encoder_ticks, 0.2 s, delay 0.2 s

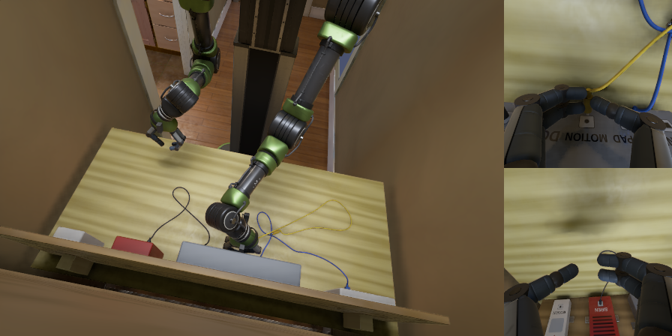R joints -3 -24 139 -41 -100 -95, 343 -281 147, 24 0 -97, -1 100 0, 24, tips 0 -21 130, 12 20 130, -12 20 131. L joints -24 32 57 -40 -98 -68, 638 59 54, 13 0 -99, 3 100 0, 4, tips 0 11 128, 12 -10 130, -12 -10 130. Torso joints 693. Base. Camera 828 41 955, -50 0 -87, -17 98 10
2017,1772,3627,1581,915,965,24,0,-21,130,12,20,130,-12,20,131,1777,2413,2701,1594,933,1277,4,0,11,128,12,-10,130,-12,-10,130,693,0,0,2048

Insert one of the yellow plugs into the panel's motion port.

2017,1771,3628,1581,915,965,24,0,-21,130,12,21,131,-12,20,131,1788,2478,2591,1597,971,1301,0,0,3,123,12,-4,127,-12,-3,126,692,0,0,2048
